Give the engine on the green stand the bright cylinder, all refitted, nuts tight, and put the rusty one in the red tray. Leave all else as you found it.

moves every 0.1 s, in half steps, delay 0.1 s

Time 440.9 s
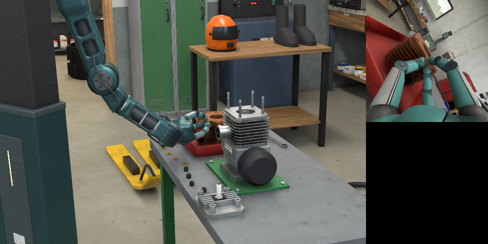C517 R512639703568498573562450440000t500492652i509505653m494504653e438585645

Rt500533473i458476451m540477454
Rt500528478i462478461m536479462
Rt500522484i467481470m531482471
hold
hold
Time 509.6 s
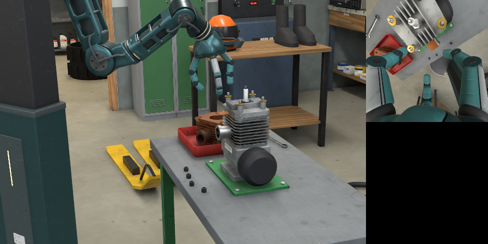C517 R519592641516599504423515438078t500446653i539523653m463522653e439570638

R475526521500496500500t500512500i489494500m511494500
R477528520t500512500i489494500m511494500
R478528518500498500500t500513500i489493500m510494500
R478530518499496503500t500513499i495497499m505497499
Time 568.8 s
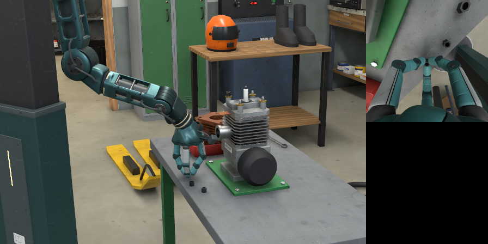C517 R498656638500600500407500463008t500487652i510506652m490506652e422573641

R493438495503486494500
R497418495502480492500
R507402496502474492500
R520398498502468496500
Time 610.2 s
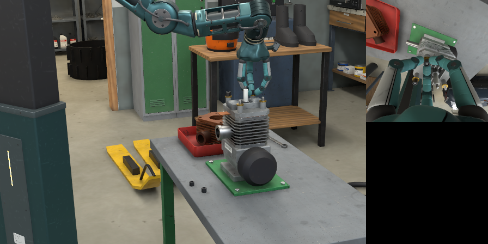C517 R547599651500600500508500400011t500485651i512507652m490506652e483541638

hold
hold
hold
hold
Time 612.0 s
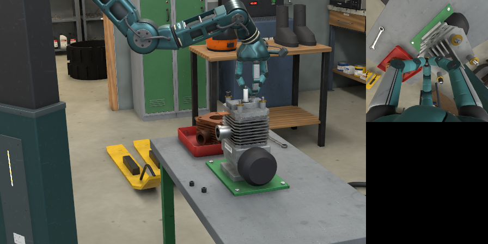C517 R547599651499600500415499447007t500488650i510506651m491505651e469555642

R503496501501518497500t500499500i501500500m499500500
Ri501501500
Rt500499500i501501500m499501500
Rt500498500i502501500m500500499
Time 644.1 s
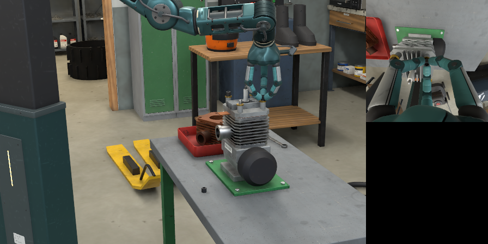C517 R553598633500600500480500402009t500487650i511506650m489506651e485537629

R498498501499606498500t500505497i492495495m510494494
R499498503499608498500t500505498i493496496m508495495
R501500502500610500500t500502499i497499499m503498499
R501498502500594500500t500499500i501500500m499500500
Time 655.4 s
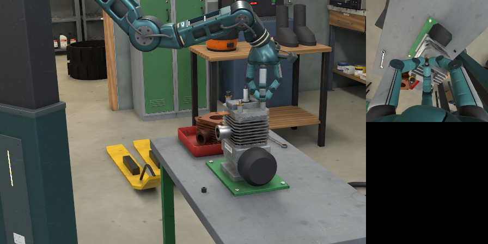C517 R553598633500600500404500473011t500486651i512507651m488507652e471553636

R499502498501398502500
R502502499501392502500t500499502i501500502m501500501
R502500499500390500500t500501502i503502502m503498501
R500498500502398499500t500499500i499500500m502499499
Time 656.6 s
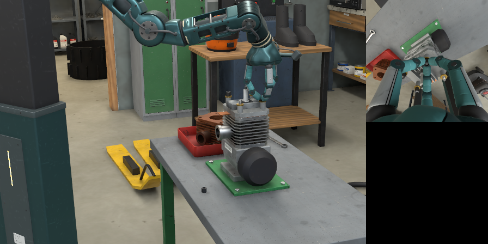C517 R553598633499600500420499440009t500487651i511506650m489506651e474549633

R501500502499518498500t500498499i501500499
R500500500500436500500t500499499i500500499m500500499
R499500498501398502500
R500500500501392502500t500498502i504502502m499501501
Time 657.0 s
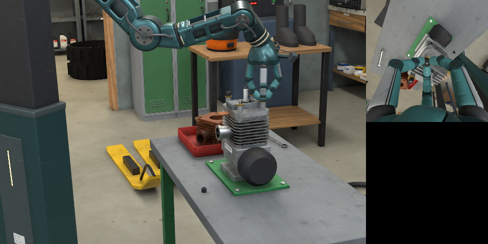C517 R553598633500600500412500453012t500485650i512507650m488507652e473551634

R502500499500392500500t500497502i501501501m501499500
R501500502502398499500t500503499i495497498m507496496
R501498502502438499500t500509496i487493494m514492493
R500498500502486499500t500510495i487493493m514492492
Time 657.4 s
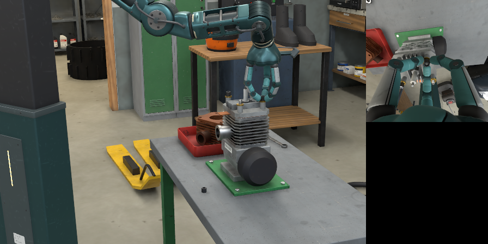C517 R553599633500600500473499404014t500484651i513507651m488507652e483539629

R500498500500542500500t500507497
R500498500498586501500t500506497
R500498500499606498500
R500498500499608498500t500505498i492495496m510494495
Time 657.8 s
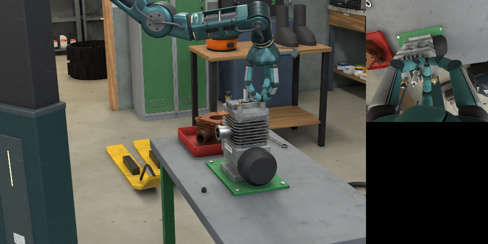C517 R553599633499600500451499413009t500487650i511506650m490506651e480544630

R500498500500610500500t500502499i497498498m503498498
R501498502500594500500t500499500i501500500m499500500
R501500502499518498500t500499500
R500500500500436500500
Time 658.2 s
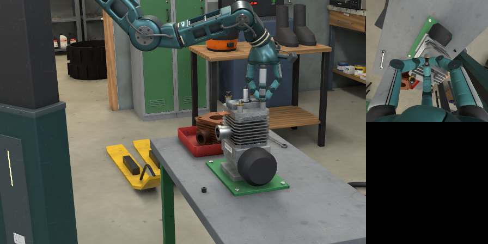C517 R553598633499600500404499473011t500486650i512507651m488507652e472552636

R499500498500398500500
R500500500502390499500t500496502i502501502m499501501
R500500500501390502500t500501500i497498499m505497498
R500500500501398502500t500506497i491495495m511494494
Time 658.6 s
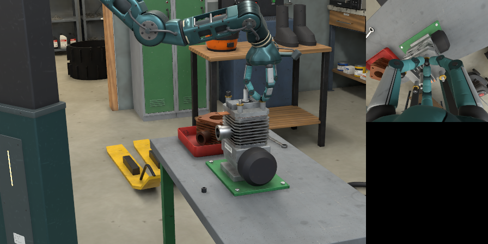C517 R553598633500600499438500422014t500484651i513507651m487507652e477547631

R501500502503436501500t500510495i487492492m515491491
R501498502503486501500
R500498500500542500500t500507497i490494494
R498498501500586500500
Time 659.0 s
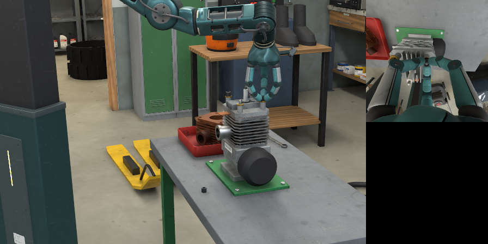C517 R553599633500600500480500402009t500486650i510506650m489506651e485537629

R499498503500606500500
R501498502500610500500t500506498i493496496m510494495
R501498502500610500500t500502499i497498498m503498498
R501498502499594498500t500499500i501500500m499500500
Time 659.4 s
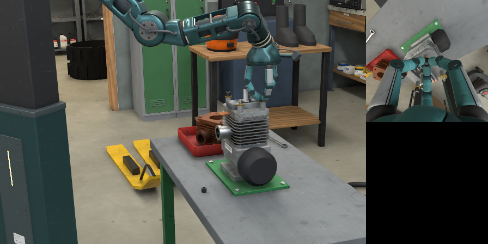C517 R553599633499600500420499440009t500486651i511506650m489506651e474549633

R501500502499518498500
R500500500500436500500t500499500
R499500498500398500500
R500500500500390500500t500499502i503502502m501499501
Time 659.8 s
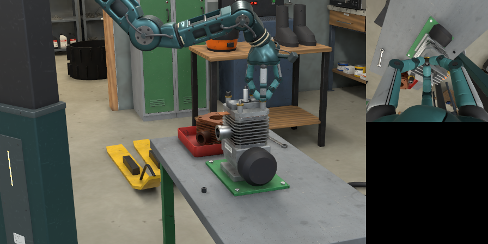C517 R553598633500600500412500453012t500485651i512507651m488507652e473551634

R502500499500392500500t500502502m499501501
R501500502501400502500t500499500i499500500m503499499
R499500503503438501500t500504497i492495496m509495495
R500500500502476499500t500508495i487492493m514492492
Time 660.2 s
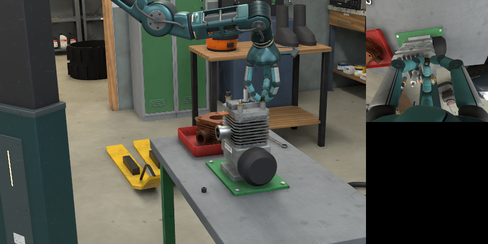C517 R553599633500600499472499404015t500485653i514508652m487507653e483539629

Rt500508496i488493493m514492491
R500498500t500505498i491495495m511493493
Rt500503498i494496496m509495495
hold
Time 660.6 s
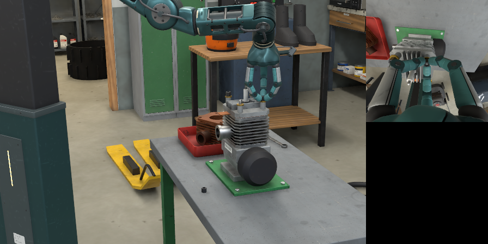C517 R553599633500600500483500402009t500487650i511506651m489506652e485537629

Rt500506497i490494494m512493493
Rt500514492i480489486m522487484
R500498500500506500500t500522486i472484476m531482474
R500498500500534500500i472484476
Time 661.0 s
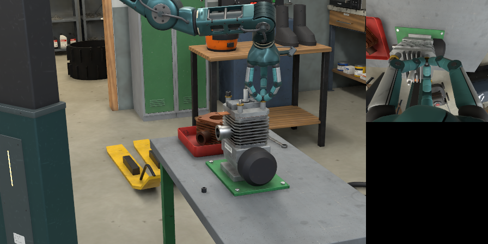C517 R553599633500600500482500402008t500488650i510506650m490506651e485537629

R500498500500566500500i472484477
R500496500500580500500
R500496500500582500500
R500498500500580500500
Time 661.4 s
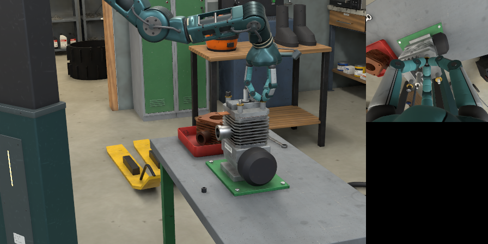C517 R553599633499600500438500422007t500488649i510506650m490506651e478545631

R500498500499580498500
R500498500499582498500m530482474
R501498502499576498500t500516491i478487484m524486482
R501496502499546498500t500506497i492495495m509495495
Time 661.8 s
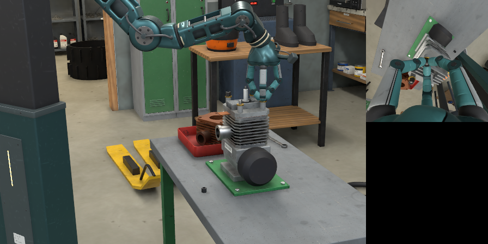C517 R553599633500600500404500471007t500488649i510506650m490506651e472552635

R500496500500516500500t500499500i500500499m499500500
R500498500500504500500t500499500i501500500
Rt500498500i501500500m499500500
Rt500498500i501501500m499500499
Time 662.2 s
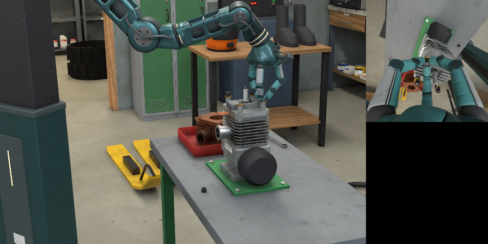C517 R553598633500600500401500485012t500486650i512507650m487507652e471553637

Rt500498500
Rt500499500i501501499
Rt500501500
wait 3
R500500500500492500500
R498500501500454500500
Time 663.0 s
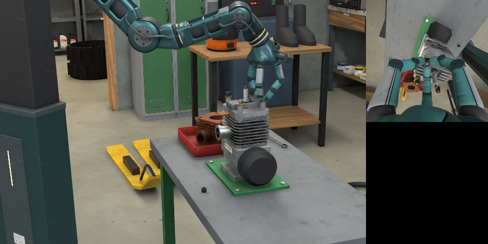C517 R553598633500600500401500485014t500485650i514508650m487508651e471553637

R498500501501414502500t500499500m499501500
R502500499500394500500i501500501
R501500497500390500500t500495502i503502503m500500501
R501498497502392499500i500500502m502499501
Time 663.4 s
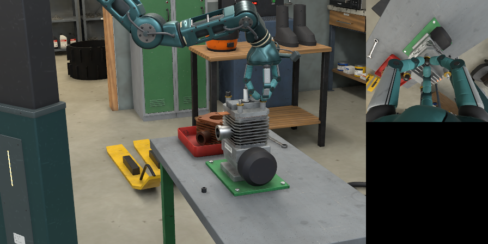C517 R553599633499600499423499436015t500485650i514508650m486508651e475549633

R503498501502400499500t500496502
R501498502502438499500i497498501m504498501
R501498502500484500500i497498500m504498500
R500500500500530500500i496498500m500500499
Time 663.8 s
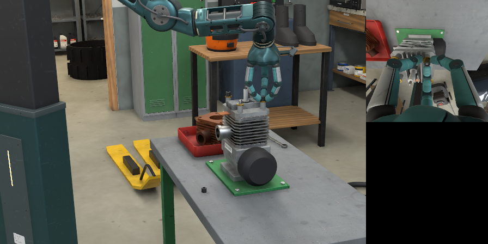C517 R553599633500600500480500402018t500480652i514508652m487507653e484537629

R500500500500564500500i495497500m499500499
R500500500500580500500i499500500m502499499
R498500501500582500500t500515493i482490488m521488488
R498500501500582500500t500529483i467481470m536479470
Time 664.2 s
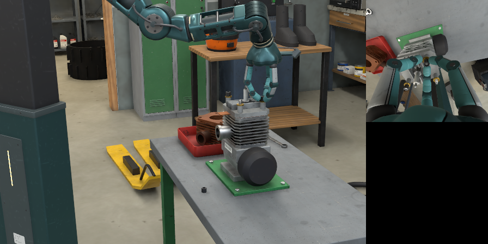C517 R553598633500600500444500417016t500480652i511507653m487508653e479545631

R502500503499582498500t500534475i459476454m543475453
R503498505499582498500i462478459m541476455
R506496506499576498500t500526483i470483473m534480469
R507496505499548498500t500509495i489494493m513492492
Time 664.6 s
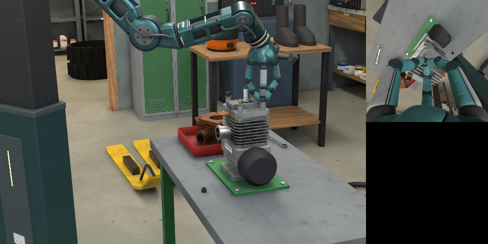C517 R552599633499600501407499464006t500485650i507504650m491505651e472552635

Rt500499500i501500500m499500500
Rt500498501m499501500
Rt500497500i500500499m499501499
Rt500497500i500500499m499501499
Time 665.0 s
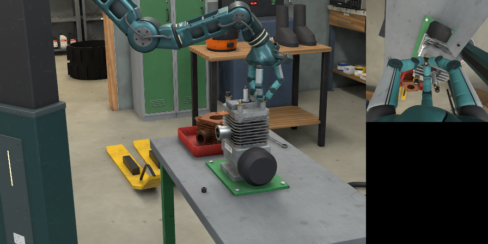C517 R552598633500600501401500485011t500484650i510506651m489507652e471553637

Ri500500499m498501499
Rt500500501
Rt500502500i499500498
hold
hold
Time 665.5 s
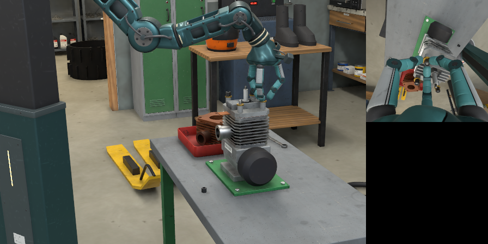C517 R553598633500600500401500485015t500482651i512507650m486508651e471553637

Ri498499499
hold
R498502501
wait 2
R500500500
Ri498499500
R500498500
R497482495500502500500i498499500
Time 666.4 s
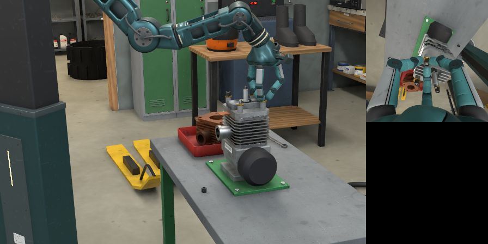C517 R553599633500600500401500485014t500483650i512507650m486508651e471553637

R493468483502504499500
R482474453505508501500i502501500m499501500
R467494424508512502500t500498501i506504501m496502501
R452518414507508500500t500497502i507504502
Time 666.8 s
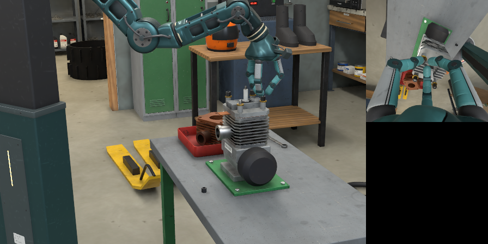C517 R551594628500600502401500488014t500483650i510506650m486508651e470553634

R441538423505500497500
R434558443500492496500
R433574465497488495500
R438586481496484498500
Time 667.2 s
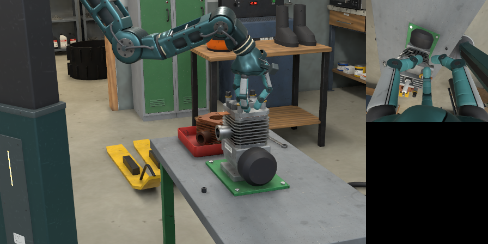C517 R539602612502600506401502489023t500480652i517510652m483510652e459560628

R443592489495480499500
R446594495495478499500
R447596501495476499500
R446592504495472499500
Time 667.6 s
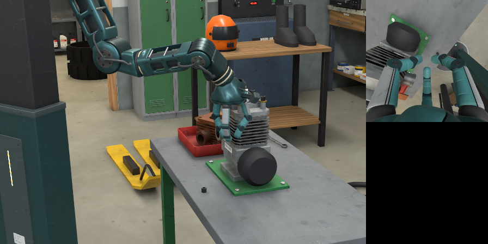C517 R526621609503600503403503475023t500480652i517510652m483510652e446566629

R445592509495466499500
R450586510497464502500
R456580512498464504500
R467564508499468503500
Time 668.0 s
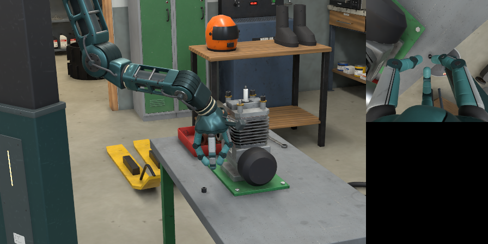C517 R514642611502600500412502452023t500480652i517510652m483510652e440569631

R478548506500474504500
R489524502
R497506502500496500500
hold
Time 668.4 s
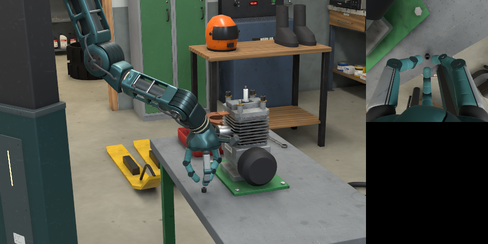C517 R509652612500600500422500437023t500480652i517510652m483510652e441568629

hold
R499514498
R501528497
R503530498
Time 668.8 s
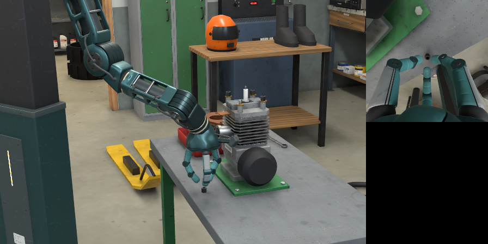C517 R508654612500600500423500437023t500480652i517510652m483510652e442568629

R502526499
R500514500
R498504501
hold
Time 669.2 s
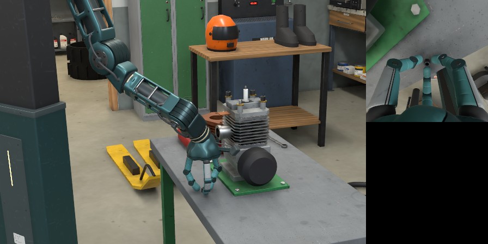C517 R509659612500600500423500437023t500480652i517510652m483510652e445566627

Rt500502500i499499500m502499500
Rt500505500i497498500m504498500
hold
Rt500505500i497498500m504498500
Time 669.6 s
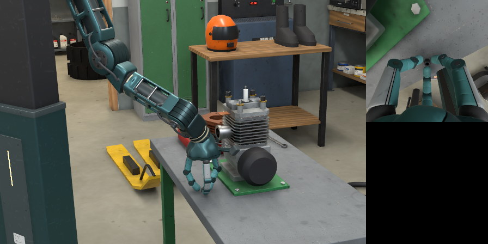C517 R509659612500600500423500437020t500482652i516509652m484509652e445566627

Rt500505500i497498500m504498500
Rt500505500i497498500m504498500
Rt500505500i497498500m504498500
Rt500502499i498499499m503498498
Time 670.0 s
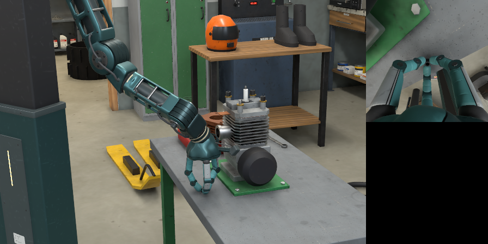C517 R509659612500600500423500437011t500488653i513507652m488507653e445566627

Rt500506496i492495495m509495494
Rt500511494i486492492m514492491
Rt500512493i486492491m514492491
Rt500511494i487492492
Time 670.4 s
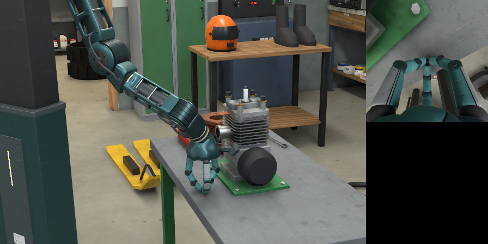C517 R509659612500600500423500437008t500489652i512507652m489506652e445566627

hold
hold
R500484500
R502470499
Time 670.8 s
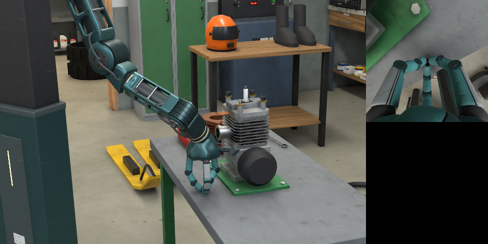C517 R509659612500600500423500437008t500489652i511507651m489506652e445566627

R504458500499494503500
R511448498499488503500
R520432498497482502500
R524416498497476502500
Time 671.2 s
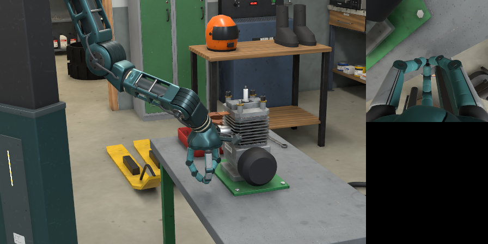C517 R510650612500600500426499433008t500489652i511507651m489506652e443568628

R527406498497474502500
R528406500497476502500
R528406504498476501500
R527406510498476501500
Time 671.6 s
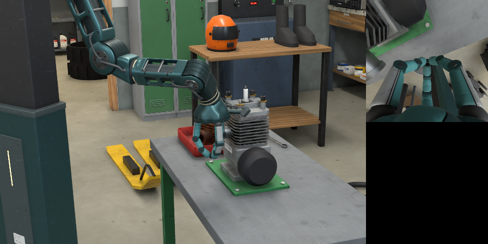C517 R516630611499600496439497421008t500489652i511507651m489506652e446566628

R529406513500478500500
R532408516503478501500
R535412521503478501500
R540416525503480501500
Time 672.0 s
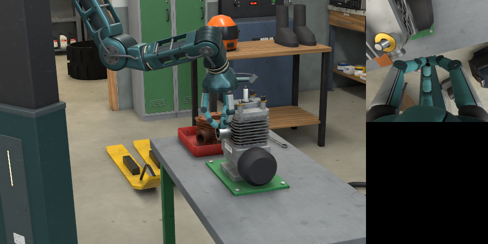C517 R522609614500600496454496411008t500489652i511507651m489506652e454562626

R545428534504478500500
R547442540504476500500
R541468539503476501500
R531490533504480502500
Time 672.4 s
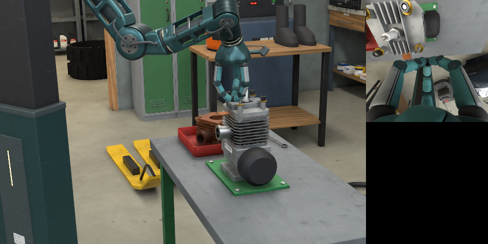C517 R532593621501600498470499405008t500489652i511507651m489506652e466555625

R516500519
hold
hold
hold
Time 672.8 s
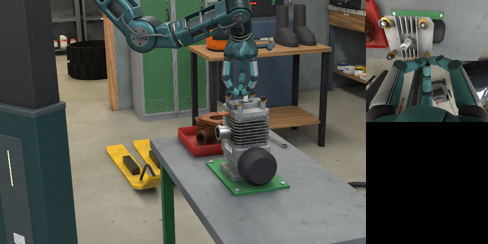C517 R536592626500600500479500402008t500489652i511507651m489506652e471551626

R500500500
hold
R501510502
R499518503
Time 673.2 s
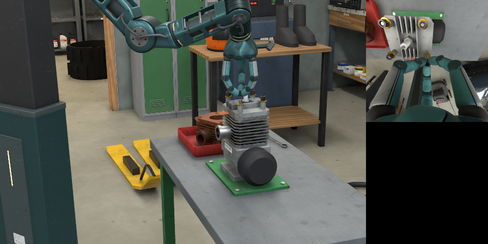C517 R536592626500600500478500402008t500489652i511507651m489506652e471551626

R497518502
R498514501
R500512500
R500512500
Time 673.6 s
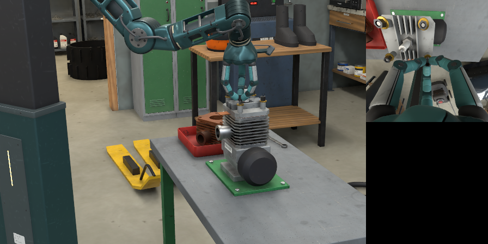C517 R536596626500600500478500402008t500489652i511507651m489506652e470552627

hold
hold
R502502499500544500500
R502502499500590500500
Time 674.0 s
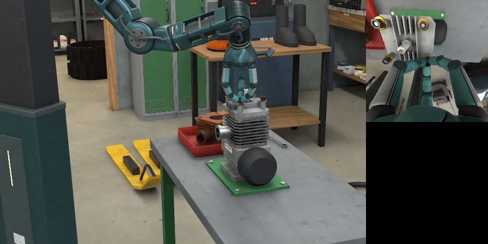C517 R536597626500600500478500402008t500489652i511507651m489506652e470552627

R500502500499608498500
R500502500499610498500t500508496i490495495m510494495
R500502500500610500500t500503499i497498499m503498499
R500502500500596500500t500499500i501500500m499500500
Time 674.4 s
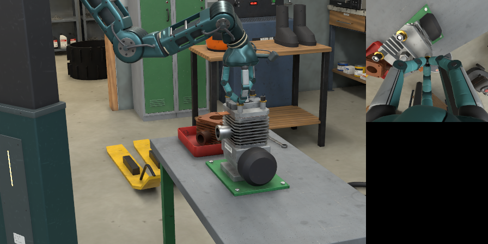C517 R536597626500600500418500442008t500489652i511507651m489506652e461560631

R500502500500520500500t500499500m499501500
R500502500500436500500t500498499i501501499m499501499
R499502498500398500500t500498500i502501500m498501500
R501500497500392500500t500500501i501501501m502499501
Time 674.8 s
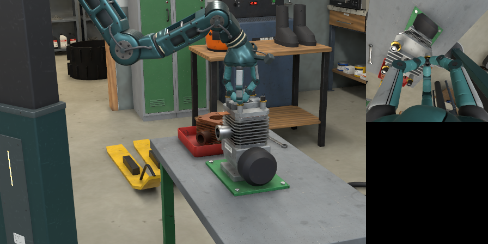C517 R536598626499600500410499456012t500486652i513508652m488507652e459561632

R501498497500392500500t500499500i502501501
R500498500502400499500m501499500
R501500502502438499500t500506498i495497498m505497497
R502500499500484500500t500510496i489494494m510494493
